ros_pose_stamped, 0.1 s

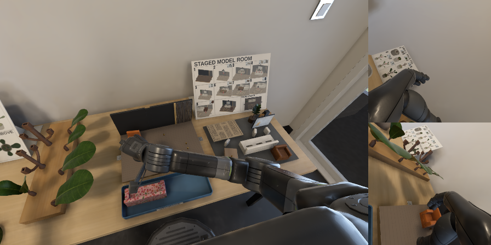R 411 92 95, 35 5 -93, 64 72 28, 72, tips 15 4 125, 24 90 125, 6 90 125, -10 40 66, -21 39 60. L 248 485 377, 81 -57 13, -57 -82 -4, 96, tips 15 12 123, 21 -106 124, 4 -106 125, -13 -107 122, -28 -104 102. Base. Head -14 50. Camera 64 -17 665, 62 -16 -77, -25 -97 0
right_pose: {position: {x: 0.4109, y: 0.0921, z: 0.0955}, orientation: {x: 0.364, y: 0.914, z: 0.090, w: 0.156}}
right_gripper: {position: 0.0716}
right_thumb: {thumb_x: 0.0146, thumb_y: 0.0035, thumb_z: 0.1246}
right_index: {index_x: 0.0241, index_y: 0.0902, index_z: 0.1255}
right_middle: {middle_x: 0.0063, middle_y: 0.0900, middle_z: 0.1254}
right_ring: {ring_x: -0.0097, ring_y: 0.0403, ring_z: 0.0656}
right_little: {little_x: -0.0215, little_y: 0.0387, little_z: 0.0595}
left_pose: {position: {x: 0.2483, y: 0.4850, z: 0.3773}, orientation: {x: 0.627, y: -0.209, z: 0.720, w: 0.212}}
left_gripper: {position: 0.0960}
left_thumb: {thumb_x: 0.0151, thumb_y: 0.0120, thumb_z: 0.1231}
left_index: {index_x: 0.0211, index_y: -0.1056, index_z: 0.1242}
left_middle: {middle_x: 0.0040, middle_y: -0.1062, middle_z: 0.1253}
left_ring: {ring_x: -0.0126, ring_y: -0.1069, ring_z: 0.1215}
left_little: {little_x: -0.0281, little_y: -0.1044, little_z: 0.1022}
base: {forward: 0.0000, left: 0.0000, turn_left: 0.000}
head: {pan: -0.250, tilt: 0.879}

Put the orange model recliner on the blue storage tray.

right_pose: {position: {x: 0.4360, y: 0.0953, z: 0.0947}, orientation: {x: 0.298, y: 0.928, z: 0.068, w: 0.211}}
right_gripper: {position: 0.0717}
right_thumb: {thumb_x: 0.0146, thumb_y: 0.0036, thumb_z: 0.1246}
right_index: {index_x: 0.0240, index_y: 0.0904, index_z: 0.1255}
right_middle: {middle_x: 0.0061, middle_y: 0.0908, middle_z: 0.1254}
right_ring: {ring_x: -0.0097, ring_y: 0.0403, ring_z: 0.0655}
right_little: {little_x: -0.0213, little_y: 0.0387, little_z: 0.0595}
left_pose: {position: {x: 0.2485, y: 0.4852, z: 0.3771}, orientation: {x: 0.627, y: -0.209, z: 0.720, w: 0.212}}
base: {forward: 0.0000, left: 0.0001, turn_left: 0.000}
